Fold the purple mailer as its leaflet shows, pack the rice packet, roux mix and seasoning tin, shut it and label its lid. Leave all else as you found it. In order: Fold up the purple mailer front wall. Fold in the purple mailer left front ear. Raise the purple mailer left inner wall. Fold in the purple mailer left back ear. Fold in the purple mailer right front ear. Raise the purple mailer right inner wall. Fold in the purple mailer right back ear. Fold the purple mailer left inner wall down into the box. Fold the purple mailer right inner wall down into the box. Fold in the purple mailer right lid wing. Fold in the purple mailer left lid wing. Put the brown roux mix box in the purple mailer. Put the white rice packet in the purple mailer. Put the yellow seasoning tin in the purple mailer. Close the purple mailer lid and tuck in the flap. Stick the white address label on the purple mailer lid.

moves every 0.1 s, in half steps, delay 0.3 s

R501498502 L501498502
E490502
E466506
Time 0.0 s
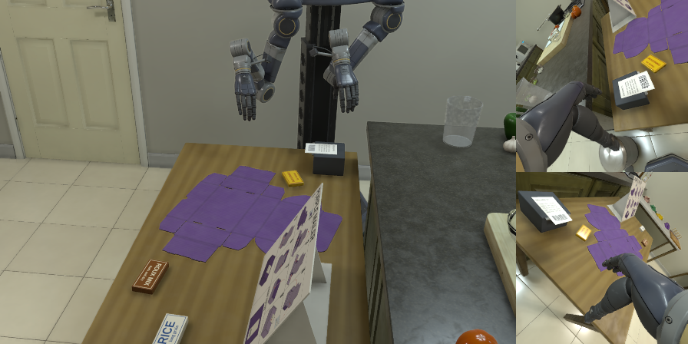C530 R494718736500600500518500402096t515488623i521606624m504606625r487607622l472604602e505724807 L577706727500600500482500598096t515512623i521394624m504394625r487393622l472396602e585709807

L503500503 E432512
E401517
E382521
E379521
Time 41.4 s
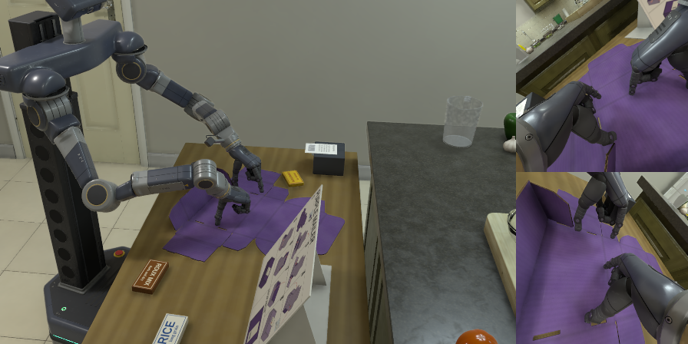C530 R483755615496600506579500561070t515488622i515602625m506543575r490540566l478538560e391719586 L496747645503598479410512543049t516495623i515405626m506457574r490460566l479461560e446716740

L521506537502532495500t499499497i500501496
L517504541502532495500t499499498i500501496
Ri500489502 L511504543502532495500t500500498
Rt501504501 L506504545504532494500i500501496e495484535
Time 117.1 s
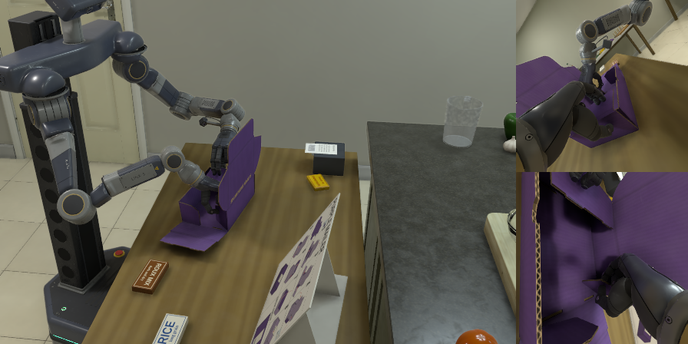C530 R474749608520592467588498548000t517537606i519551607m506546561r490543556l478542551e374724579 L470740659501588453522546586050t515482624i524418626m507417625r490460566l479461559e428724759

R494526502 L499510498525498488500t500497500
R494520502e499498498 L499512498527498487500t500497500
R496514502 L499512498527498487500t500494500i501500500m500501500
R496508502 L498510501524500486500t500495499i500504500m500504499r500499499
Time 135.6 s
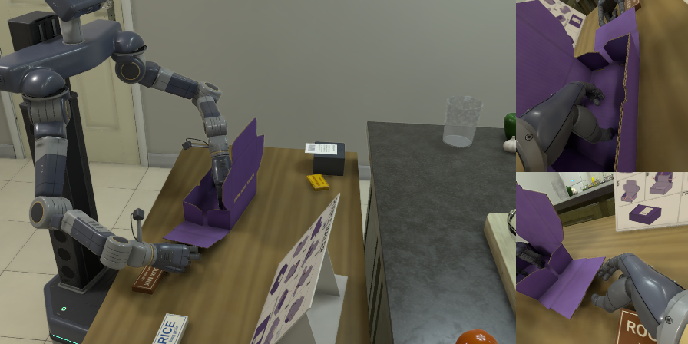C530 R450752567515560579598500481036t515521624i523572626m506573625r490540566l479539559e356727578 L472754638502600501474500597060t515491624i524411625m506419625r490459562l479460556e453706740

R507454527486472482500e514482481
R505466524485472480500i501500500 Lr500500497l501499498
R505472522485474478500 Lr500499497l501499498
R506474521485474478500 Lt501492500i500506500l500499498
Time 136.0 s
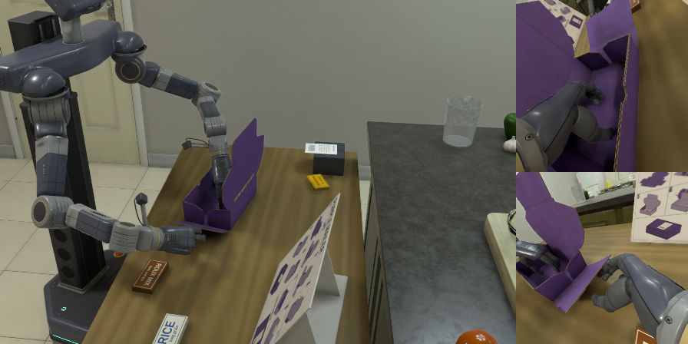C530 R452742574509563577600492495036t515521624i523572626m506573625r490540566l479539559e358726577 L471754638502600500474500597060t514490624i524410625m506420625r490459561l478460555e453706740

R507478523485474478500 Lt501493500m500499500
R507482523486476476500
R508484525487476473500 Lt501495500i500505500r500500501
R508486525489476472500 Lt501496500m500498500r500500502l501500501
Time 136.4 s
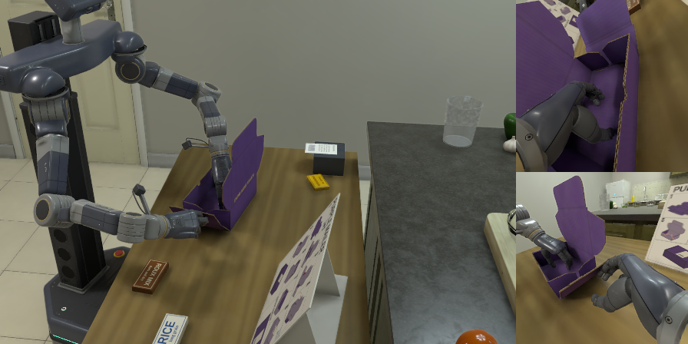C530 R453736579505571570596477517036t515521624i524572626m506573625r490540566l479539559e362723574 L471754638502600500474500597060t514490624i524410625m506420625r490458558l478459553e453706740

R508488525489476472500i500501499 Lt501497500i500504500r500500503l501501502
R506492526489478472500 Lm500497501r500501503l501501503
R510492529490480471500 Lt501498501i500503501r500501503
R510494530492480471500 Ll500501502
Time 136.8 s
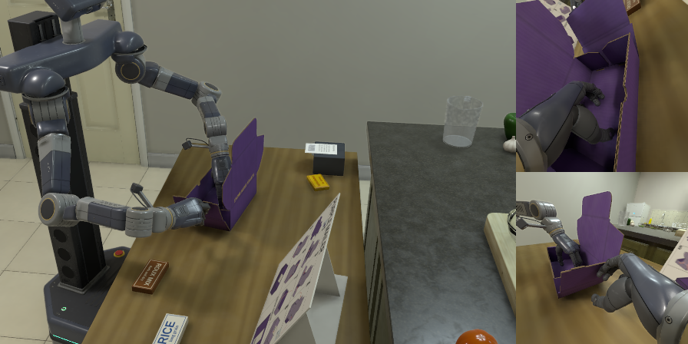C530 R455733583508576564585461536036t515521624i524572625m506573625r490540566l479539559e365722574 L472754638502600501474500597060t514490624i524410625m506420624r490458559l478459553e453706740

R511496532492480469500i500501501e509502505 Lr500500502l500501502
R512496534493480468500 Lt501497500
R513498538493482468500i500501501 Lt501494500i500505500m500499500
R514500540493484473500 Lt501491500i499507500m500501500r500500497l501499498
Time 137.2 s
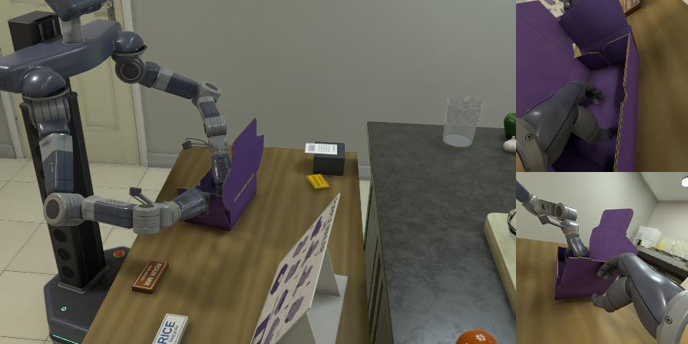C530 R457731589515578560567447552036t515521624i524572624m506573625r490540566l479539559e368723576 L472754638502600501474500597060t514490624i524410625m506419625r490459562l479460556e453706740

R515502541489486479500 Lt501492500i499506500
R515506541485488485500 Lt501493500m500500501
R515510537480490489500 Lt501495500i500505500r500499498l500499498
R514518535475494493500 Lt501496501i500504501m500499501r500499499l500500499
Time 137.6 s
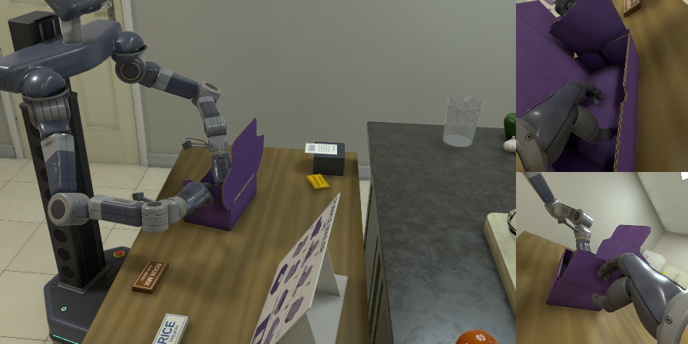C530 R460730597525577559546437563036t515521624i524573625m506573625r490540566l479539559e370724578 L471754638502600501474500597060t514490624i524410625m506419625r490459562l479460556e453706740

R512526530471498497500 Lm500498501r500500501
R509532522471500499500i501502500 Lt501497501i500503501l500501502
R506534515475500497500 Lt501496500i500504500r500501502
R504528509481500497500e493502499 Lt501493500i500506500m500501500
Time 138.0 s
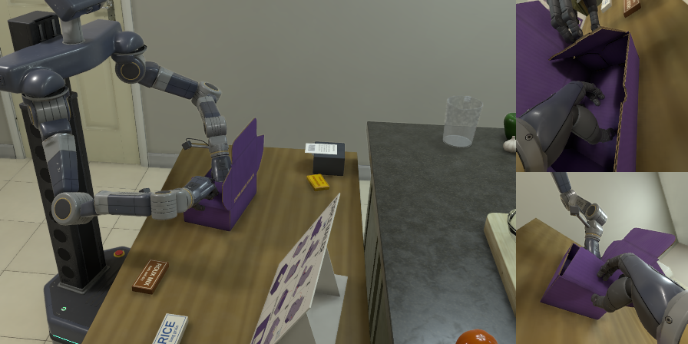C530 R463733604528584547537445575036t515521624i523572625m506573625r490540566l479539559e372725579 L472754638502600501474500597060t514491624i524411625m506420625r490458559l479460554e453706740

R502516504491500499500 Lt501490500i500507501r499499498l500499498
Lt501491500i500506501r500500497l501499498
Ri500499501 Lt501493500r500500497l501499498
Rm500500501 Lt501494500i499505500m500499500r500499498l500499499
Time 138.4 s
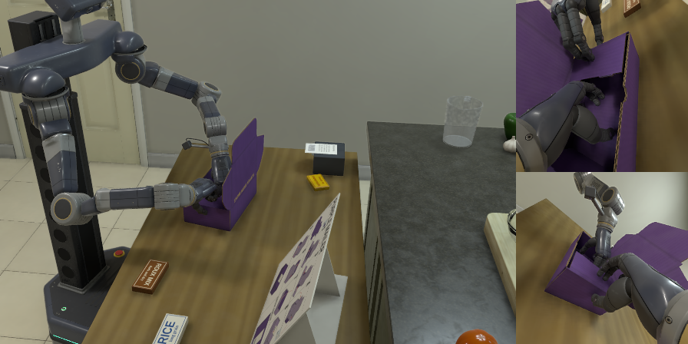C530 R464739607530589533536457583037t515521624i524574625m506572625r490540566l479539559e371725580 L472754638502600501474500597060t514490624i524411625m506419625r490459562l478461556e453706740

R500506500494500502500t500503500i499499500 Lt501495500r500499499
R498514505486498502500t500508499i499496499m500497499r500500499l500500499 Lr500499501
R497518508476496504500m500497499r500500498l500500498 Lt501496500i500504500m500498500r500500502l501501501
R499516507470498506500t500507499i500496499m500496499r500500497 Lt501497500l501501502
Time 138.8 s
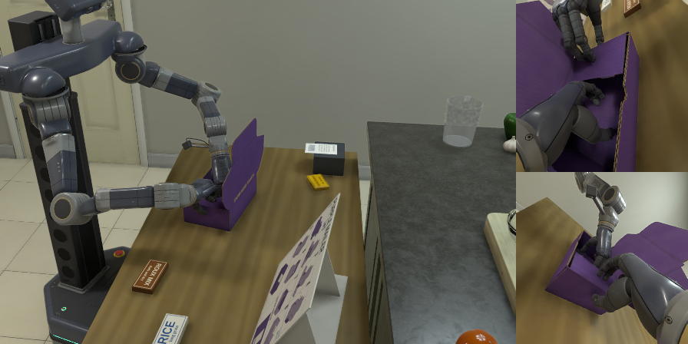C530 R464739607530590533536458583037t515521624i524574626m506573625r490540566l479539559e371725580 L471754638502600500474500597060t514490624i524410625m506420625r490458558l478459553e453706740

R500514504468502507500t501504499 Lr500501502l501501502
R499514503466502507500 Lt501498501m500498501r500501502l500501502
R499516503466500507500 Lr500501502l500501502
R499514503466500506500i500498500 Lt501499501i500503501r500500502
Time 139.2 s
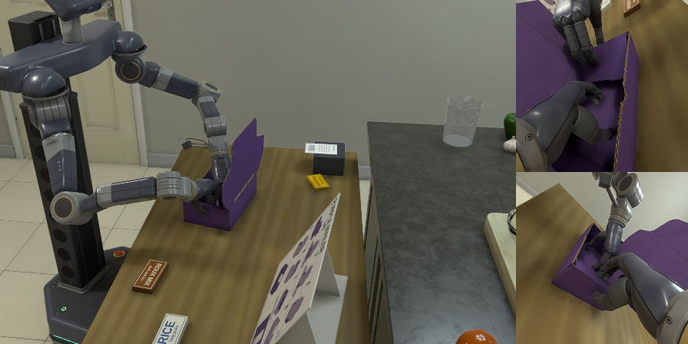C530 R463742607527595516536475590028t515527624i523571625m506570624r490540564l478539558e372724578 L471754638502600501474500597060t514490624i524410625m506419624r490458560l479460554e453706740

R498514501464500506500 Lr500500502l500500502
R499514498464500508500i500497500m500498500e518476486
R499510498468500507500t500502500e518478486 Lt501496500i500504500
R499508498476500504500e514484492 Lt501495500i500505500m500499500r500500499l501500499
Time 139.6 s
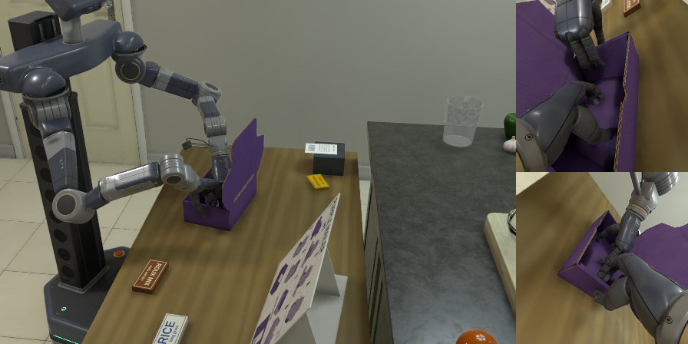C530 R463744607523597491536500593025t515529623i523570625m506569624r490540563l478539557e374721576 L472754638502600501474500597060t514490624i524410625m506419625r490459563l479461557e453706740

R499506498486500502500t500502500i500498500m500498500 Lt501494500r500500497l501499498
Lt501495501
Lt500497501l500499498
R500504494499500503500 Li499505501m500499501
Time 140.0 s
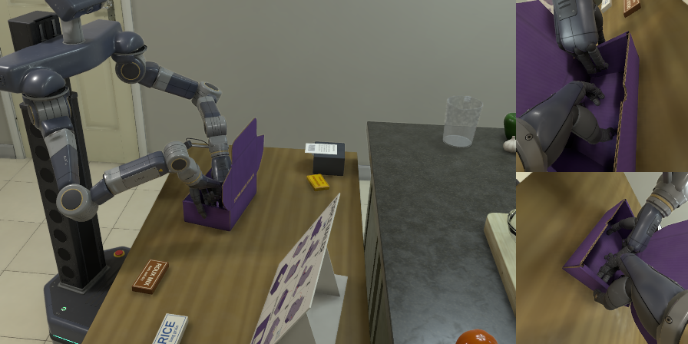C530 R463746607520594471536521591022t516531623i523569625m506568624r490540563l478539557e378717574 L472754638502600501474500597060t515490624i524410625m506419624r490459563l479461557e453706740

Lr500500501l500501500
Lt501496500
Lt501494500i500506500m500500501r499500500
Lt501492500m500501500r499499498l500499499
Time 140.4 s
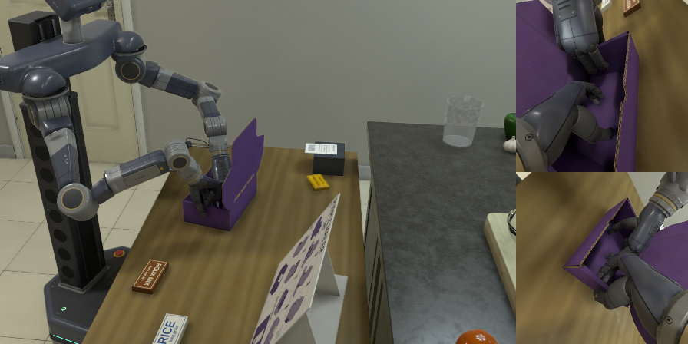C530 R462746606520593469536522591022t516531623i523569625m506568625r490540563l478539557e378716574 L472754638502600501474500597060t515490624i524410625m506419625r490459561l479460555e453706740

R500504496507502497500 Lt501493500l500499498
R500502494516502496500 Lt501494500m500500501r500499498
R499498492521500493500 Lt501496500i499504500m500499500
R499496492525500492500t500502500i500497500m500498500 Lt501497500r500500501l501500500
R499494492525500492500 Lm500498501l501500501
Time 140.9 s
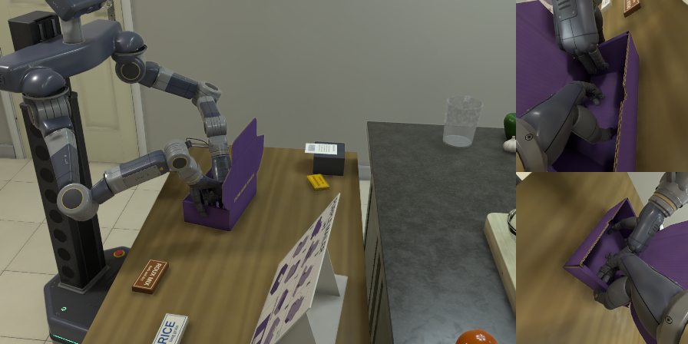C530 R462746606520594471536520591021t516531623i523569625m506567624r490540563l478539557e378717574 L472754638502600501474500597060t515490624i524411625m506419625r490459560l478460555e453706740

R500494494523502493500t500502500i500496499m500497499 Lt501498501i500503501m500498501r500501502l501501502
Rt500502500i499495499m500496499 Lr500501502l500501502
R500500496506500498500t500503499i499495499l500500499 Lr500501502l500501502
Rt500504499i499495499m500495499r500501499 Lr500500502l500500502
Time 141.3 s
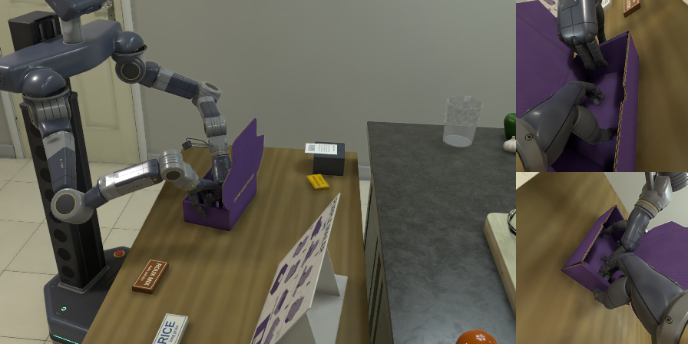C530 R462745606525596487536503593020t516533623i524569625m506568625r490540563l478539557e373721576 L472754638502600501474500597060t515490624i524411624m506419624r490459560l479460554e453706740

Rt500506499i500494499
R501498497t500506498m500494498 Lt501496500i500504500m500499500
Rt500507498i499494499m500494498r500500499l501501499 Lr500500499l500500499
Rt501509497i499493498m500493497 Lr500500498
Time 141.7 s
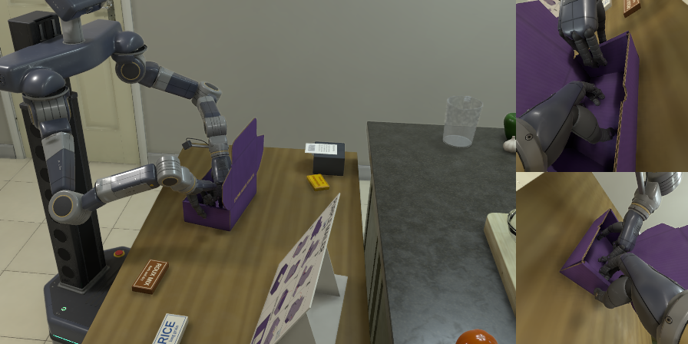C530 R462745606527596493537497593017t516534623i523567625m506566625r490540563l478539557e371722576 L472754638502600501474500597060t515490624i524411625m506419625r490460563l479461557e453706740

Ri499492498m499492497 Ll500500498
Rt501511497i499491498r500500499 Lt500497501m500498501
Rt501512496m499492497l500500499 Lt500498501i499503501l501500500
Rt501513496i499491498m500491497 Lr500500501l501500501
Rt501515495i499490497m500490497 Lr500500502
Ri498489497r500501499 Lt501497500i500504500m500499500l500500501
Rt501517494i498488497m500489496 Lt501494500i500505500m500501500r500499500
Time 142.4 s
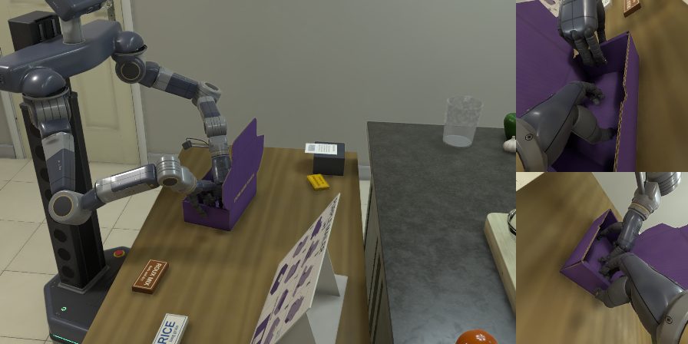C530 R462745606527596493537497593014t516536623i524566625m506565625r490541561l479540555e371722576 L471754638502600501474500597060t514490624i524411625m506419625r490459562l479460556e453706740

Rt502518493i498488496l500500499 Lt501493500r500499498l500499498
Rt502519492i499487496m499488495 Lt501494500m500500501r500500497
Lt501496500i500504500m500499500r500500497
Rt502521492i498487496m499487495r500500499 Lt501497500r500500499
Rt502522491i498486496 Li500503501r500500501l501500501
Rt502523490i498486495m500486494l500501499 Lt501498501m500498501r500500502
Rt502524489i498485495r500500499 Ll500501502
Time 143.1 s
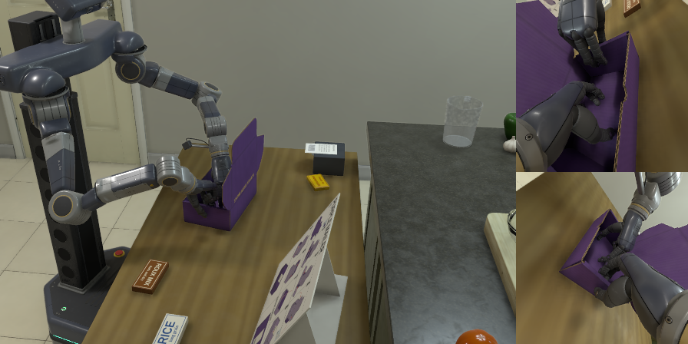C530 R462745606527596493537496593014t516536623i524565625m506564625r490542560l478540554e371722576 L472754638502600501474500597060t515490624i524411625m506419625r490459560l478460555e453706740

Lr500500502
Rt503526488m499485493 Lt500497500
Rt503526488i497485495r499501499 Lt501494500i499505500m500501500r499500500
Rt503528487i497485495m498485494l501500499 Lt501492500i499506500r500500497l501499498
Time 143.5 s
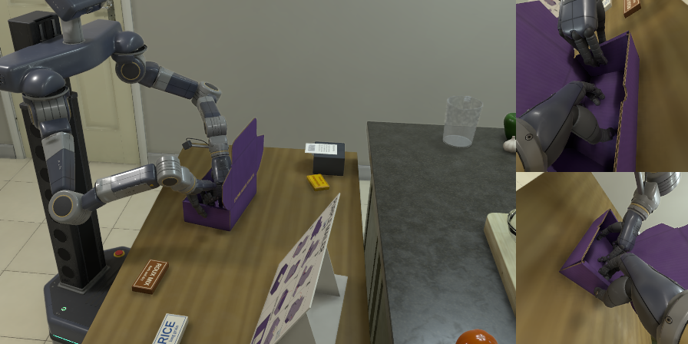C530 R462745606527596493537496593013t516536623i524564625m507564625r490542559l478541553e371722576 L472754638502600500474500597060t515490624i524411625m506418625r490459562l479460556e453706740

Rt503529486i498486495m498486494 Li499505500
Lt501494500l501499498
Rt503529485i498487495m500486494r500500499 Lt501495500i500504500m500499500r500499499l500500499
R502498504498500501500t502520491i498491497m500490496 Lt501497500i500503500
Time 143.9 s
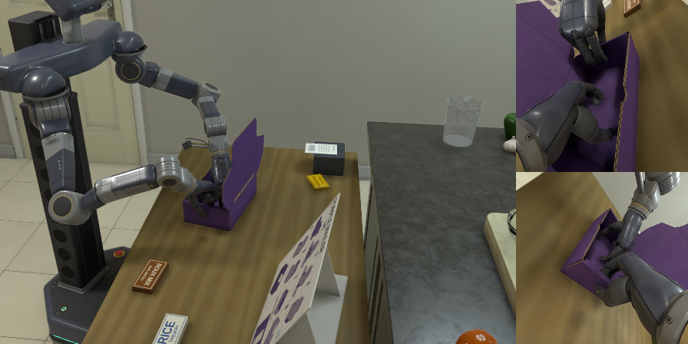C530 R462745605527596493537497593004t516540622i523558624m506559623r490542558l478541553e371722576 L472754638502600500474500597060t515490624i524411625m506419625r490459562l478460556e453706740

R503500507491500504500t500505498i499498499m500498499r500501500 Lm500498501r500500501l500501501
R505504511483500507500t500499500i500501500m499501500r500500501 Lt501498501r500501502l500501502
R506506515477500507500t500498500i500503500m500503500 Li500502501r500501503
R507510517473500509500t500498499i501504500m500505500 Ll500500502
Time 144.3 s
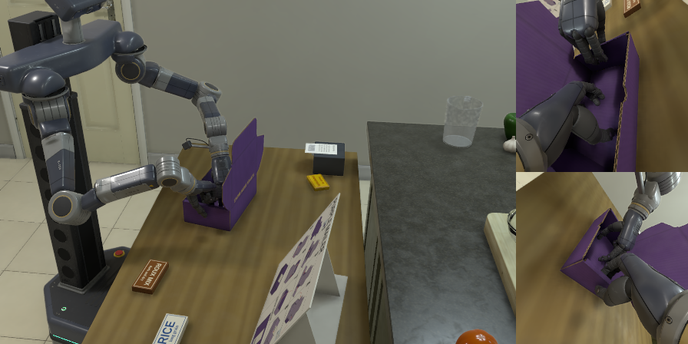C530 R462745605527596492537497593004t516540622i523558624m506559624r490542557l479541552e371722576 L472754638502600500474500597061t514491624i524411625m506419624r490458560l479460554e453706740

R506510515475500508500t500496499i501506500m500506500l500500501 Lr500500502
R505508511483500505500t500493500i501507501m500507501r500500502l500498502
R503504507491500504500t500492501i500506501l500498505 Lt501496500i500503500m500499500
Rt500493501i500504501m501504501r500497504 Lt501495500i500504500r500500499l501500499
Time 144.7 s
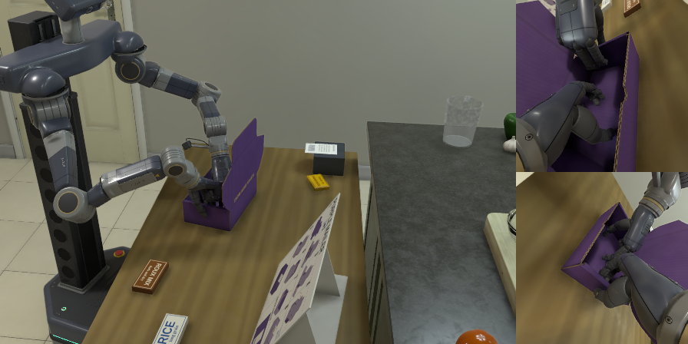C530 R463746606522595477537514592013t515533623i523561624m505561624r490542558l479541552e376719575 L472754638502600501474500597060t514491624i524411625m506419625r490459562l478461556e453706740

R500502500t500495501i500503501r500498504 Lr500500498l501500498
Rt500505500i500497500m501496500r500499505l501500503 Lt501496501
Rt500506500i500496500r500500504 Lt501497501i500504501
Ri500495500 Li500503501
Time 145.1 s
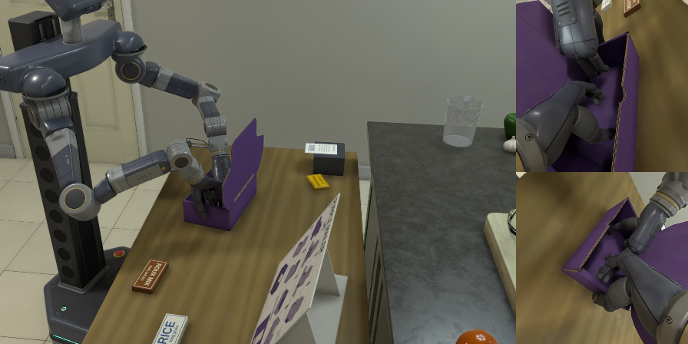C530 R463747608519593469536523590029t515524624i523568625m506568625r490542561l478539556e380717575 L472754638502600500474500597060t515490624i524411625m506419625r490459563l478460557e453706740

Rt500501500i500496500m500496500l500500501 Lm500499501r499500501l500500501
Rt500499500i500495500m500496500 Lt501496500i499504500
Ri500495500m500496500 Lt501492500i499506500m500502500r500499499l500499500
Ri500495500m500496500 Lt501491500r500500497l500499498
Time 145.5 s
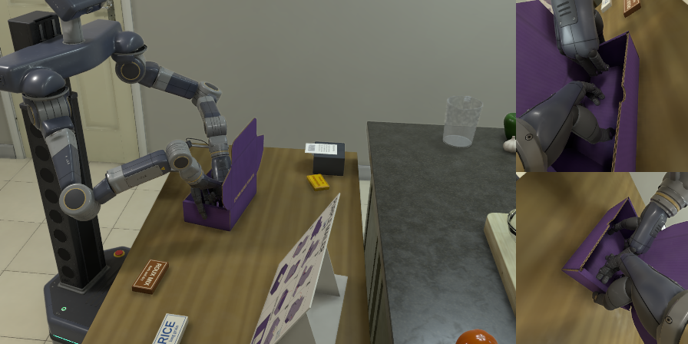C530 R463747608519593469536523590023t515527624i523565625m507565625r490540566l479539559e379717575 L472754638502600501474500597060t515490624i524411625m506418625r491459562l479460555e453706740

Ri500495500m500496500 Lt501492500
Ri500495500m500496500 Lt501494500i500505500m500501500r500500497l500499498
Ri500495500m500496500 Lt501495500i500504500m500500501r500499499l500500499
Ri500494500m500496500 Lt501496500
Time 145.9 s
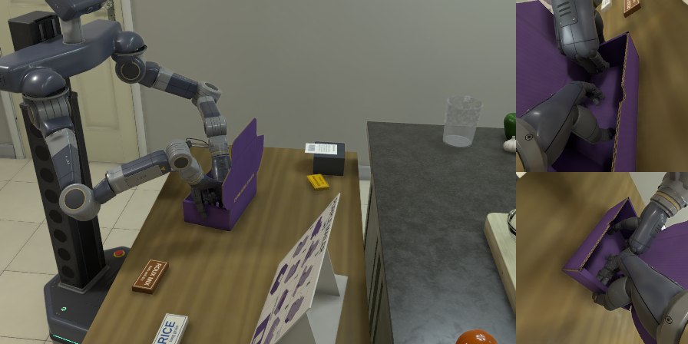C530 R463747608519593469536523590019t515526624i524559625m507560625r490540566l478539560e379717575 L472754638502600501474500597060t515490624i524411625m506418625r490459561l479460555e453706740

Rm500495500 Lt501497501i500503501m500499501r500500502l501501501
Rm500495500 Ll501501502
Rt500510498i499496498m499497498r500500499 Lt501498501r500501503l501501503
Rt502526493i497488495m499492495r500500497l501501498 Lt501497500
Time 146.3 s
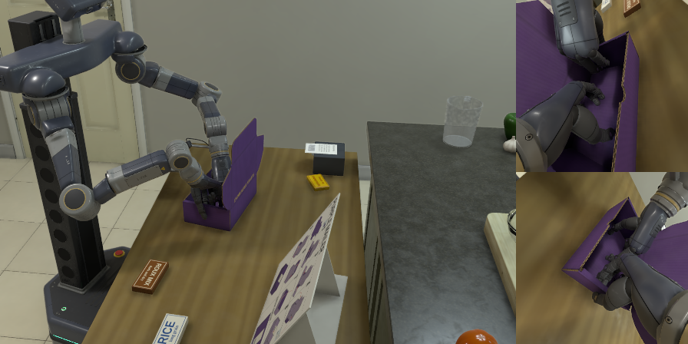C530 R463747608519593469536523590013t515526624i524553626m507555625r490540566l478539560e379717575 L472754638502600501474500597061t515491624i524411625m506419625r490459559l478459553e453706740

Rt504539484i495482491m498486491l501500497 Lt501493500i499505500m500501500r500500501l500500501
Rt505541480i494480489m499485490r500500497 Lt501491500i499506500m500502500r500499498l500499498
Rt505541479i493478488m498483490r500500497l501500497 Lr500500497
Rr500500497 Lt501493500i500505500m500501500r500500497
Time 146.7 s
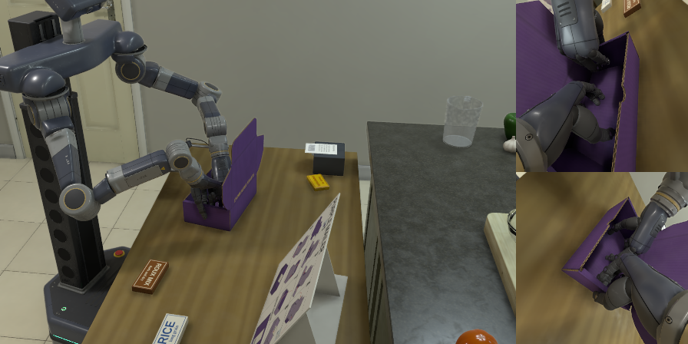C530 R463747608519593469536523590006t515529624i524550625m506550623r490540565l479539559e379717575 L472754638502600501474500597060t515490624i524411625m506418625r490459562l479461556e453706740

Rr500500497l501500498 Lt501494500i500504500m501500500r500499498l500499498
R503500501502500499500i493478489r500500497l500500498 Lt501496500m500499500l500500499
R501498497507500497500 Li500503501r500500501l500500501
R500496494516500496500r500501497l500500498 Lt501497501r500501502
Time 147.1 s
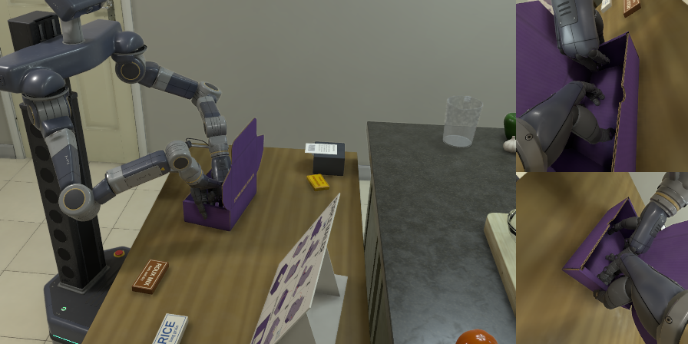C530 R463747607519593469536522591004t515531624i523550625m506550623r490540561l479539556e379717575 L472754638502600501474500597060t514490624i524411625m506419625r490459560l479460554e453706740

R498492490523500493500 Lt501498501i500503501m500499501r500501503l501501502
R497490486525500492500i492477488l500501498e471514499 Ll501501502
R497490486522500491500 Lt501496500i499504500r500500502
R497490488517502493500t505538480m498481487r500501499 Lt501492500i499506500m500502500r499500500l500499500
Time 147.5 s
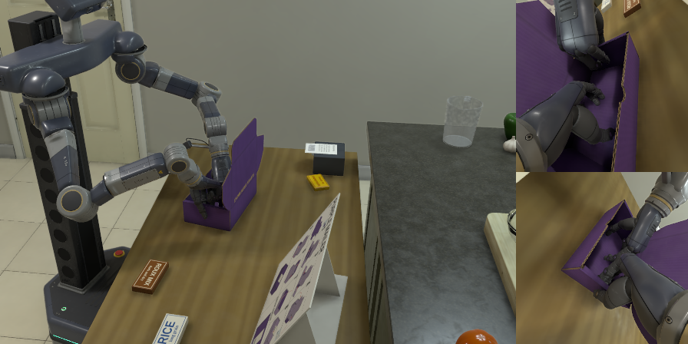C530 R463747607521595476536515592003t515531624i524550626m506550624r490540559l479539553e377719575 L472754638502600500474500597061t515490624i524411625m506418625r490459560l478459554e453706740

Lt501491500m500503500r500500497l500499498
Rt505537481i492476487m498480486r499501499l500501499 Lt501493500m500503500
Lt500496500i499505500m500501500l500500498
Lt500498500i500504500m500499500r500499499
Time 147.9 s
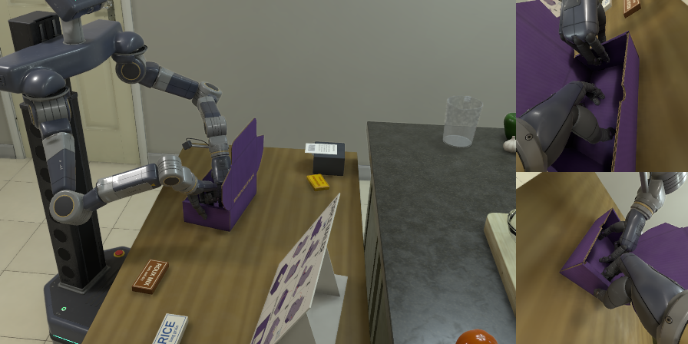C530 R463746606527596492537497593003t515533623i524551626m506552625r490541557l478540552e371722576 L471754638502600500474500597060t515489624i524410625m506417625r490459562l479460556e453706740

Rr500502499l500501500 Lt500499501i500503501
R499490498 Lt500500501m500498501r499500501l500500501
Lr500500503l501501502
Lt500501500i499502500r500501503l501501503
Lm500498500r500500503
Ll500500502
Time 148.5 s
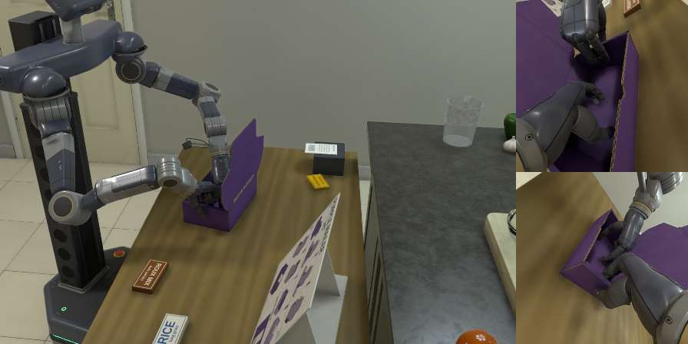C530 R462746606527596493537497593003t515533623i524551626m506551625r490543555l478542551e371723576 L471754638502600500474500597057t515487624i524412625m506419625r490458559l478460554e453706740

R501492497501500502500t505533485i493479490m498483489 Lt500501501r500500502
R501494497504500509500t504527489i495482492m499486491 Ll500500501
R504496498507498517500t503522492i495484493m499488493 Lt500502501
R504500498512498523500t502519494i496486494m499489494
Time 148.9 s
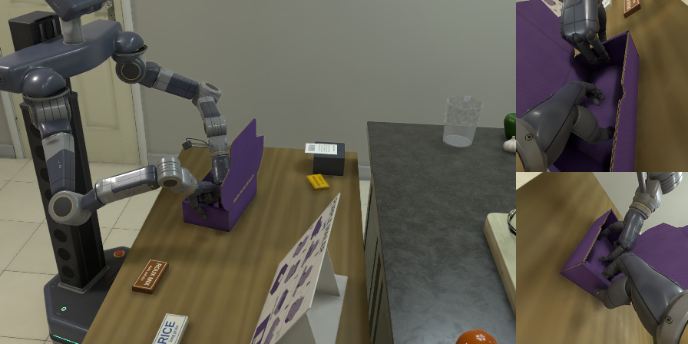C530 R462746606527596493537497593003t515533623i524551626m506551625r490543555l478542551e371723576 L471754638502600500474500597057t515488623i524412625m506419625r490459563l479461557e453706740

R506504498513500527500t503517495i498488495m499490495 Ll500500501
R504510498511500526500t502516496 Lr500500501
R502518499508498520500t502516495m499491495
R501526497t502516496m500492496
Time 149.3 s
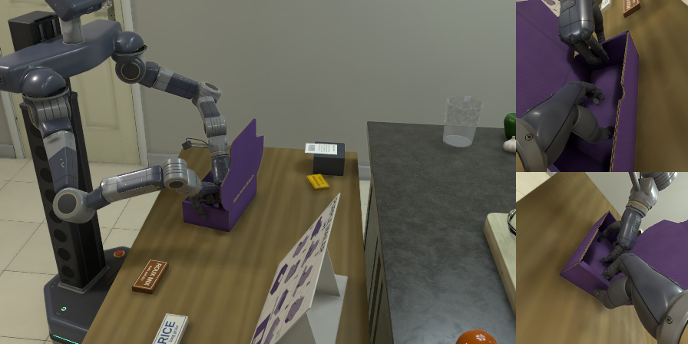C530 R463746606516599499536495593004t515532624i524550626m508551625r490543555l478542551e376719575 L471754638502600501474500597057t515487624i524411625m506418625r490459564l479461558e453706740

R499532498500500506500i495491496m500494496
R497534499t501517495i496493497m499496498
R497536497
Rt501517495
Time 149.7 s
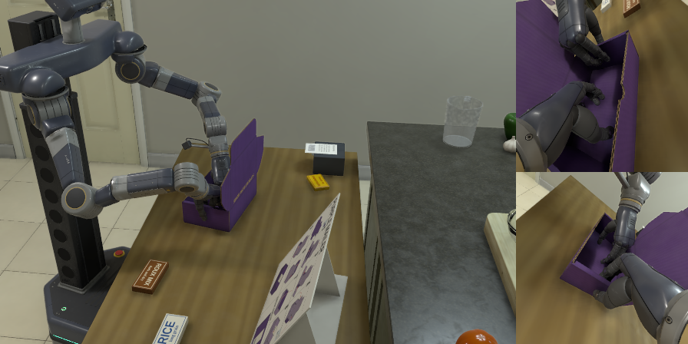C530 R463747606504600505537494593004t515530624i525549625m506549623r490543555l478542551e381716575 L471754638502600501474500597057t515487624i524411625m506418625r490459565l478461559e453706740

R497534497t501511497i499495498m500497499
Rt500502500i500499500m500499500
Rt500499500i500501500m500501500
Rt500498500i499503500m500503500
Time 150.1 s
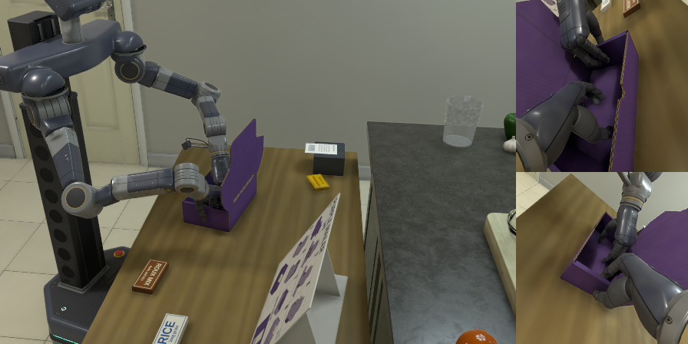C530 R463748606504600504537495593004t515530624i524549625m506549623r490544555l478542551e382716576 L471754638502600501474500597057t515486624i524411625m506417625r490459565l478461559e453706740

Rt500498500i500506501m500504500
Rt500496499i500508500m500508500r500499502l500500501
Ri500514501m500511501r500498507l501498503
Ri500510500r500498511l501498505
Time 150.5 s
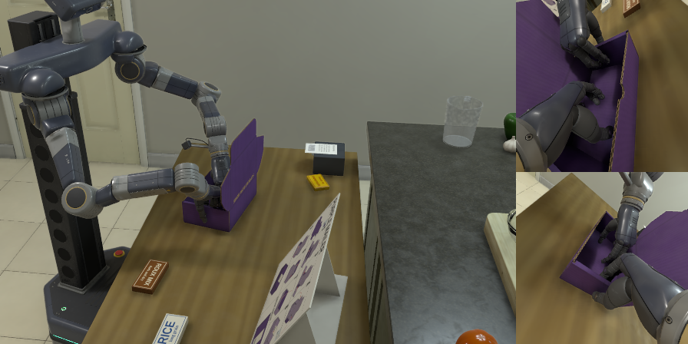C530 R463748606505600504536495593008t515526625i524549625m506550623r490543553l478542551e382716576 L471754638502600501474500597057t515486624i524411625m506417625r490459565l478461559e453706740

Rt500502500i500507500m501506502r500497513l501498506
Rt500505500m501503501r500499516
Rt500506501r500500516l500500503
R497536499t500504500m500501500r499501516
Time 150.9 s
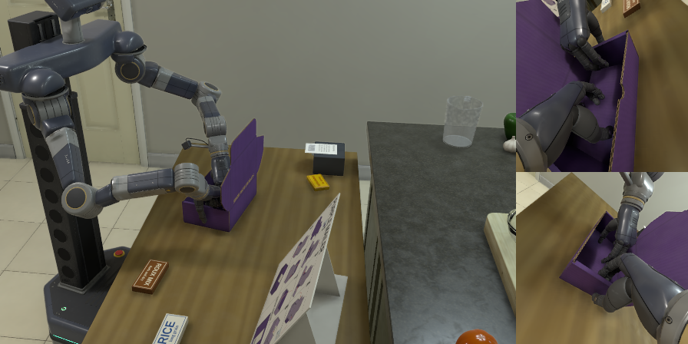C530 R463748606505600504536495593024t515523624i523562626m506561624r490542554l478540553e381716576 L471754638502600501474500597057t515486624i524411625m506417625r490459565l478461559e453706740

Rr499501515l501500502
Rr499501515
Rr500502515
Rr500503515
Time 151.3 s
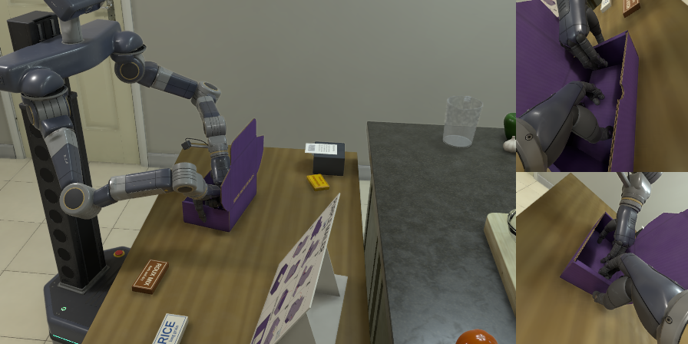C530 R463747606506600504537494593021t515528625i524564625m507564625r490540560l478540558e381717575 L471754638502600501474500597057t514486624i523411625m506417625r490459565l478461559e453706740

Rr500503516
R502536504t500494500i500507500m500507500r499504516
R502518504t500492500i500509500m500508500
R502498504m500507500r499506515
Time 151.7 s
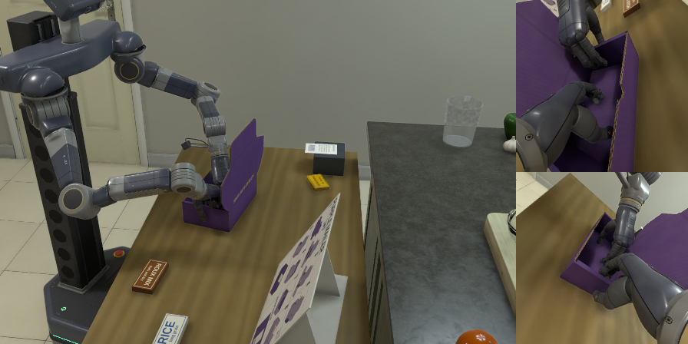C530 R463747605507600505537493593020t515529624i524564625m506564625r490538562l479540559e380717575 L471754638502600501474500597057t514486624i523411625m506417625r490459565l478461559e453706740

R500476504r499505512e515478489
R497454503501500508500r499505508l500499500e514472486
R495440498501506508500r500500497e511472485
R495442493502514510500r501497492e507476486
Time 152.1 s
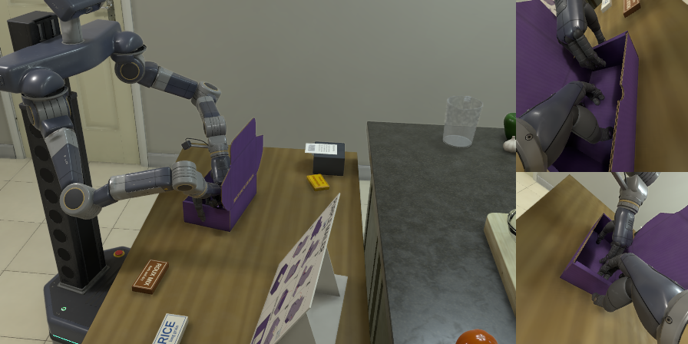C530 R463745605505600505537494593034t515522624i524572625m506571625r490540572l479540559e381716575 L471754638502600501474500596058t514488624i523412625m506417625r490459565l478461559e453706740

R495458487505524513500r501497491e500484489
R494472481509530516500r500498494
R494480479509530518500
R494484479509530516500r500500498
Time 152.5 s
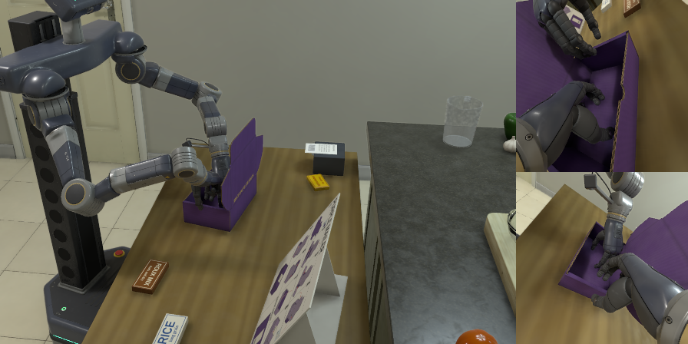C530 R462733605499600506542495591037t515521624i524573625m506572625r490543575l479539559e383711572 L471754638502600501474500597058t515488624i523413625m506418625r490459565l478461559e453706740

R495488478511530515500r500500498
R495490478511530515500r500500498
R495492478512530513500r500500498
R495492478512530513500
